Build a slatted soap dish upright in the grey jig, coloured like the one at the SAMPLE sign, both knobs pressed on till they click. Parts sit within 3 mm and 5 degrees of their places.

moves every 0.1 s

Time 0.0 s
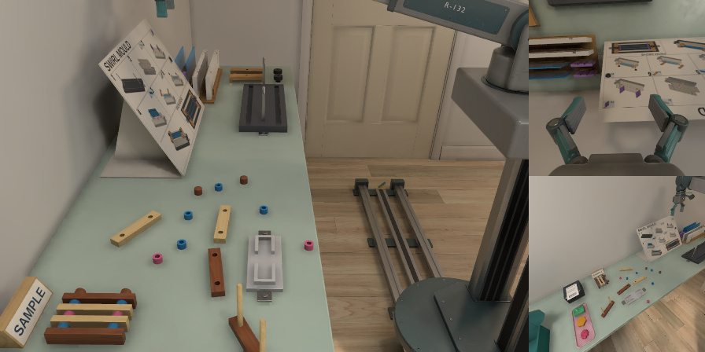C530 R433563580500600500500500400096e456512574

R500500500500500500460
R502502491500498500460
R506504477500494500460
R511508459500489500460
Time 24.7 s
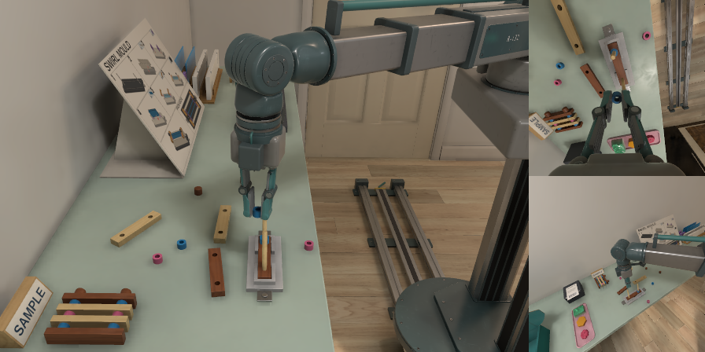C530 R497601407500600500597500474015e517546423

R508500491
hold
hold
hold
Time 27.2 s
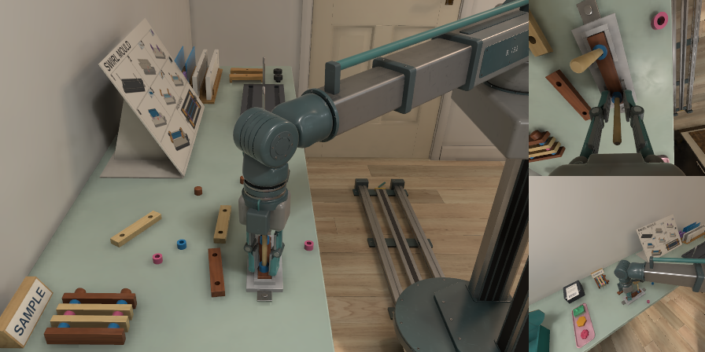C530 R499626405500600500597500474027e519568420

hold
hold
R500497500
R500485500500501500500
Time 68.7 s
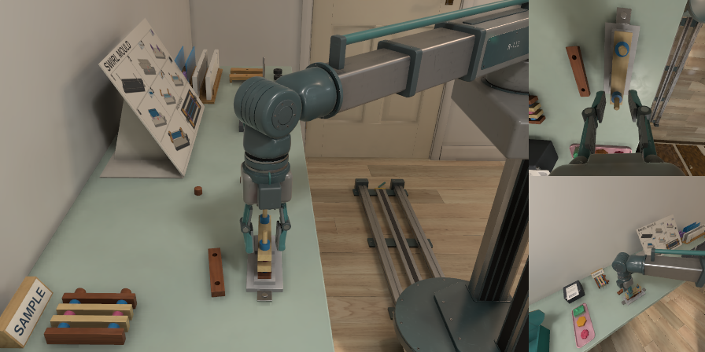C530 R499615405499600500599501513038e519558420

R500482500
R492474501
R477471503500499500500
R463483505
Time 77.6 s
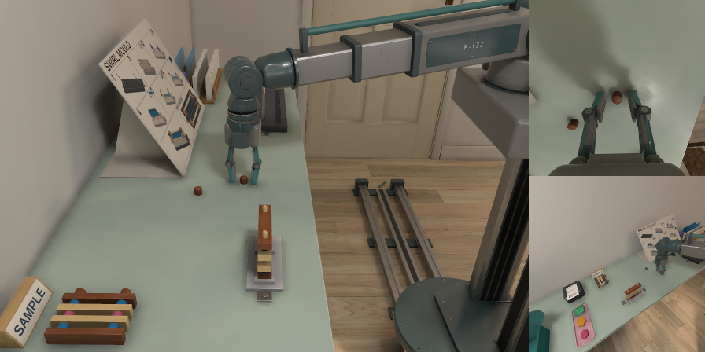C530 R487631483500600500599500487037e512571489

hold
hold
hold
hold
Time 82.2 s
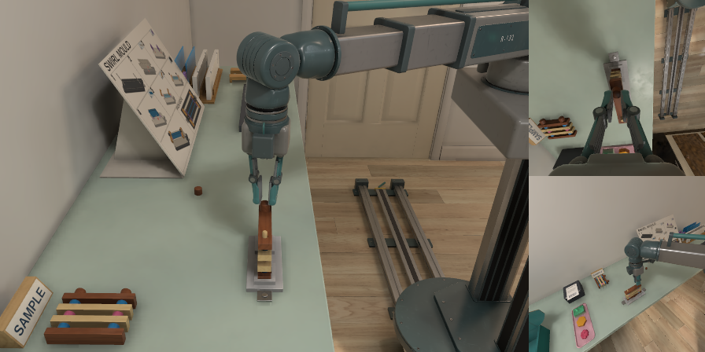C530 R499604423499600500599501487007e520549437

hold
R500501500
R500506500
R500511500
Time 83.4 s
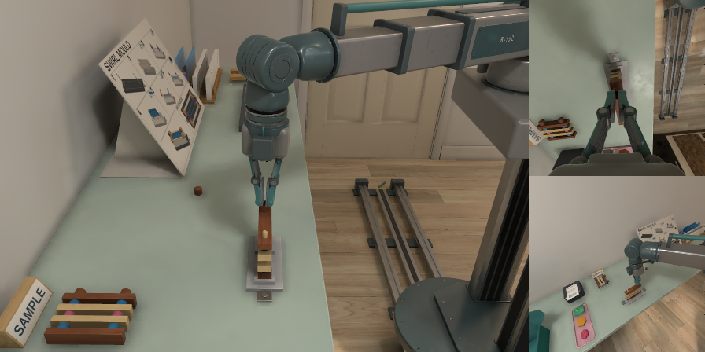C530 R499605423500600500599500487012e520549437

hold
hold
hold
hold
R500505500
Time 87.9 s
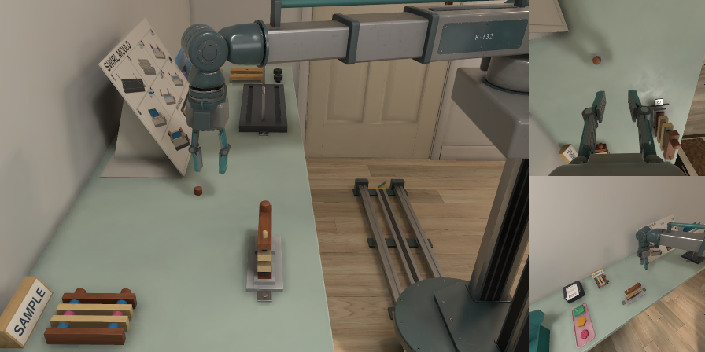C530 R471612460500600499599500487037e494555469

R476541535
R481532526
R489519515
R495509507
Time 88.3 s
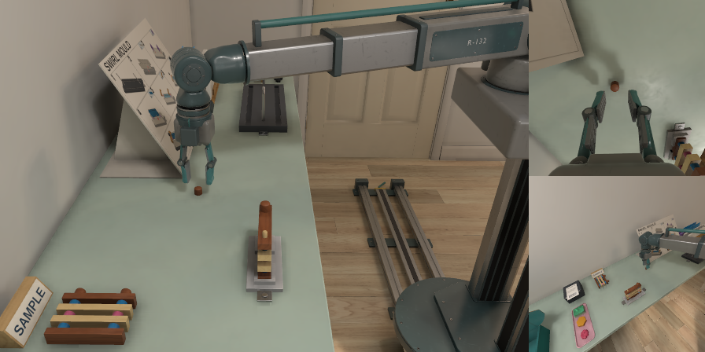C530 R464623469500600500599500487037e488566477

hold
hold
hold
R500507500
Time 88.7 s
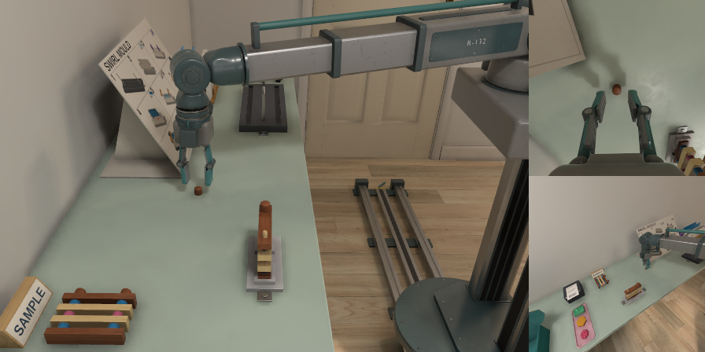C530 R463624471500600500599500487037e487566478

R500513500
R500518500
R500517500
R500512500
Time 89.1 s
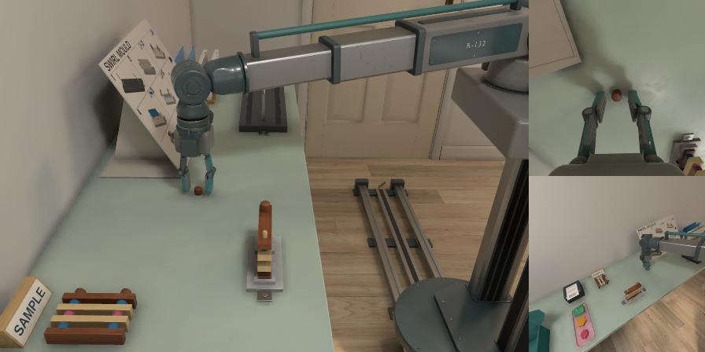C530 R464630471500600500599500487037e487570478

hold
hold
R500500500500500500463
hold
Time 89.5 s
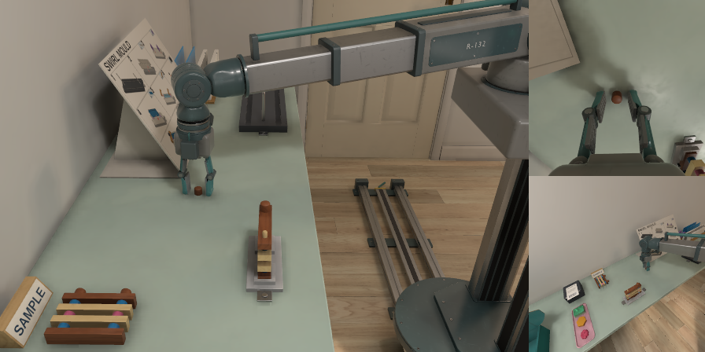C530 R463631471500600500599500487037e487572478

hold
hold
hold
hold
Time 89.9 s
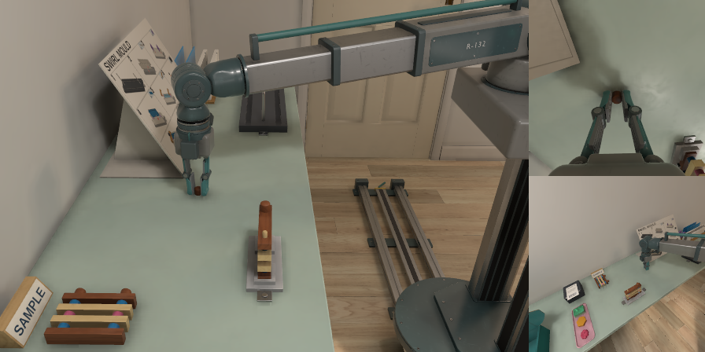C530 R463631471500600500599500487017e487572478

R500498500
R501487498
R503474494
R509463484
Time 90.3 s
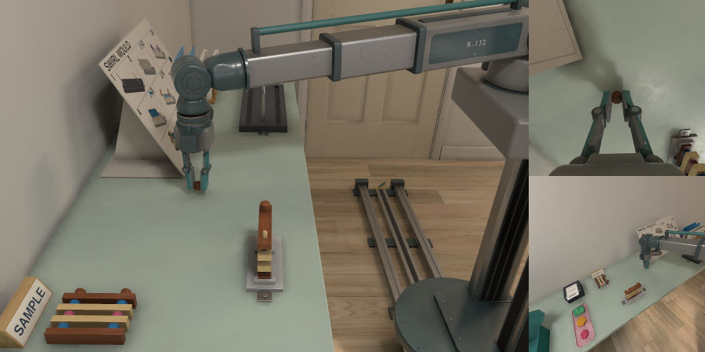C530 R464625469500600500599500487016e488568477

R515457473
R519454465
R521454461
R522458458
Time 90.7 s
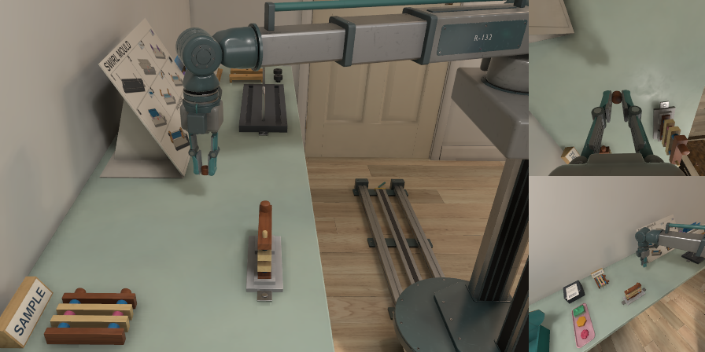C530 R471610458500600500599500487016e493555468

R524464454
R526475450
R528485447
R530494444
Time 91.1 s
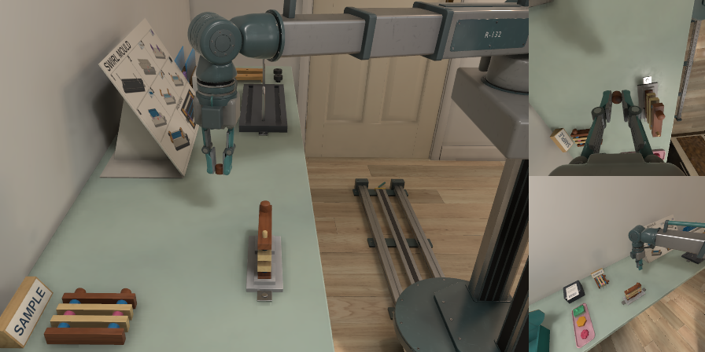C530 R480601441500600500599500487016e501546454

R530498443
R530499443
R530500443
R530500443
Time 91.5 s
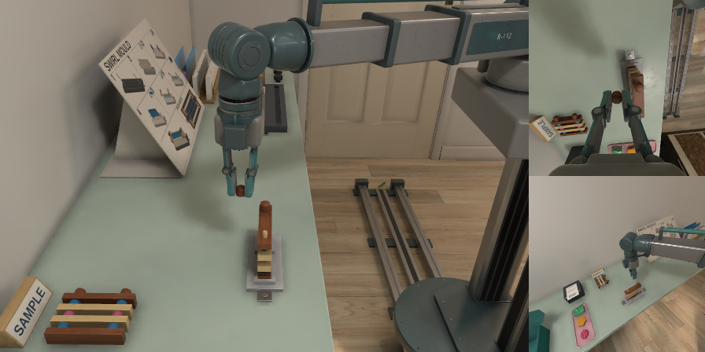C530 R490601421500600500599500487016e510546437

R529500445
R524500454
R519500465
R511500479
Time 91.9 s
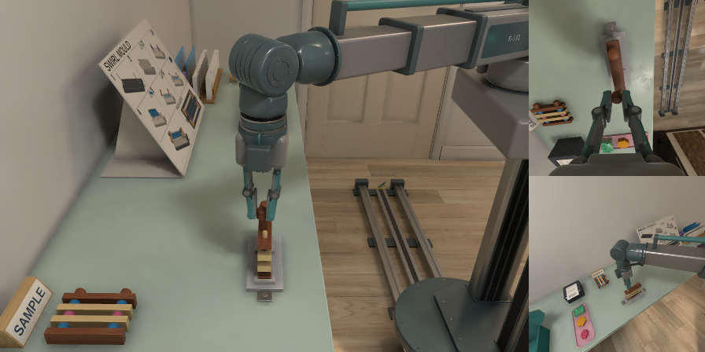C530 R499601406500600500599500487016e518546422

hold
hold
hold
hold
R500507500
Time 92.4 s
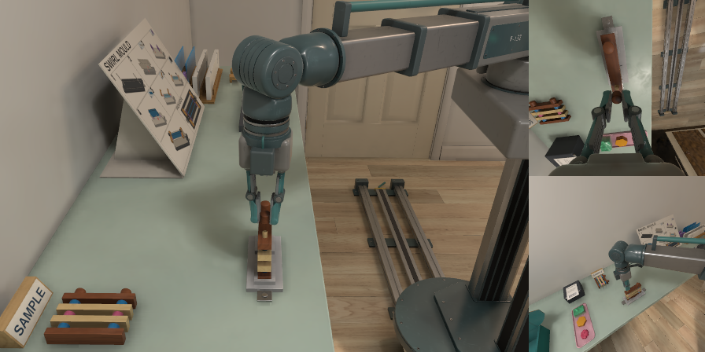C530 R499601405500600500599500487016e519546420

R500514501
R500517501
R500515500
R500512500
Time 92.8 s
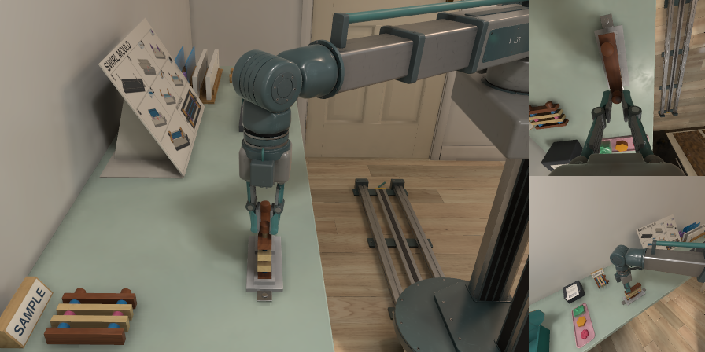C530 R499606405500600500599500487016e519550420

R500509500
R500506500
hold
hold
R500502500500500500512
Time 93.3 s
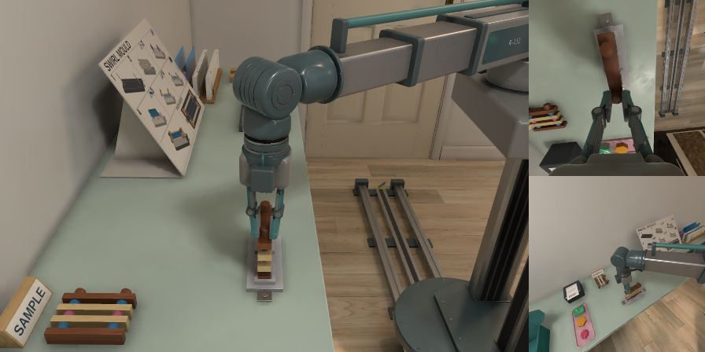C530 R499608405500600500599500487016e519552420

hold
hold
hold
hold
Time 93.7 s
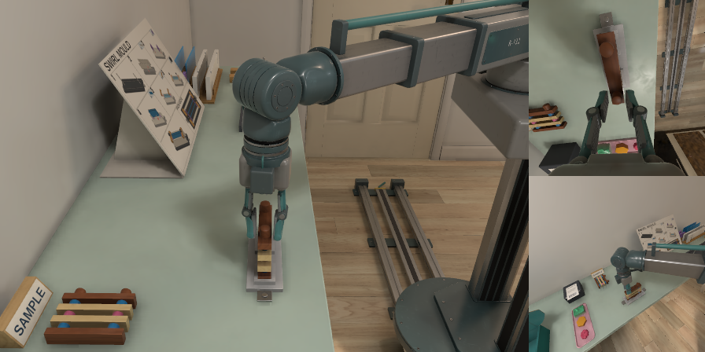C530 R499609405500600500599500487029e519552420

R500499500
R500498500
R500492500
R500485501500500500472
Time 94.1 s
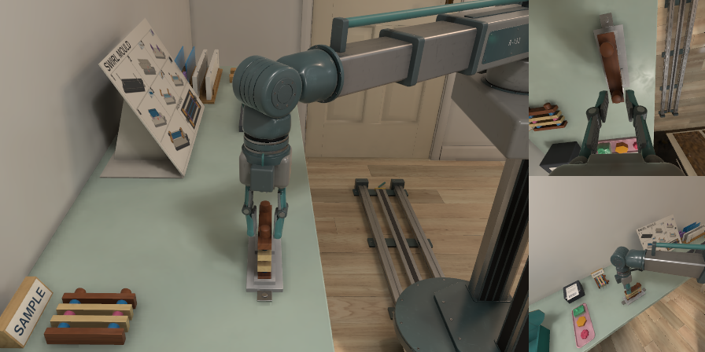C530 R499607405500600500599500487029e519552420

R500486500
hold
hold
R500500500
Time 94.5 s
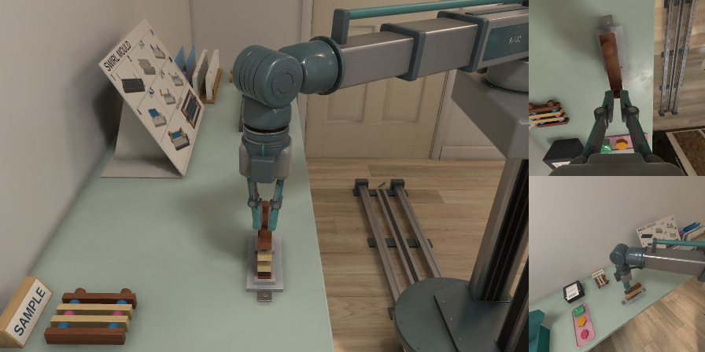C530 R499604405500600500599500487004e519549421

hold
R500501501
R500505500
R500510500
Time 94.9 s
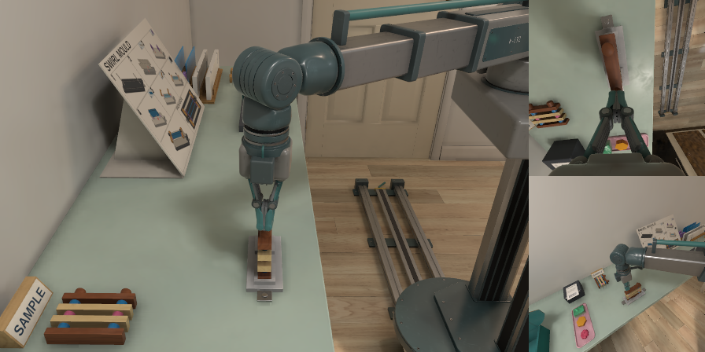C530 R499605405500600500599500487000e519549421

R500514500
R500515500
R499516500
R499514500
R499506500
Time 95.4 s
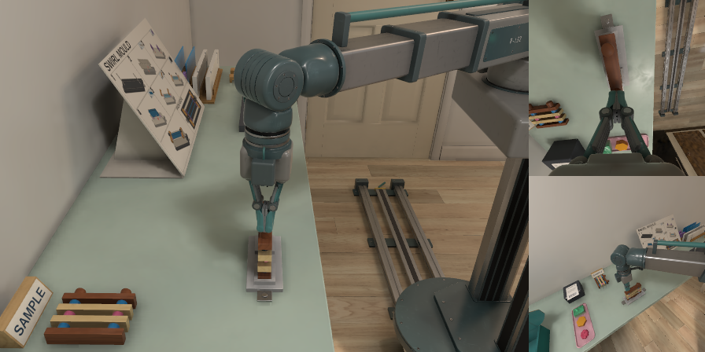C530 R500606405499600499599501487000e519550421

R499498500501500499524
R499496500
hold
hold
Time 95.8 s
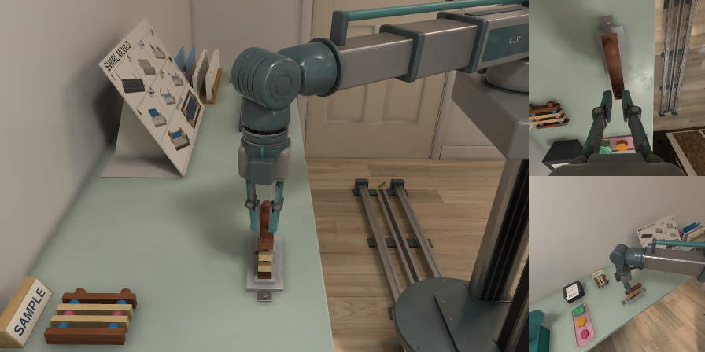C530 R499605405500600500599500487023e519549420

hold
hold
hold
R500505500
